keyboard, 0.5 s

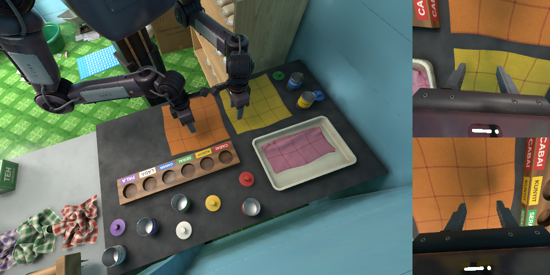R -113 628 353, 11 99 -8, 31 -11 -94, 56. L 68 631 407, 2 99 -13, -31 13 94, 57. Base. Camera 693, -7 91 42, 100 8 0

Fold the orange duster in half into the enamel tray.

R> a69 f23 w14 i4 e2 j4 z3 L> a70 f22 w13 i6 e2
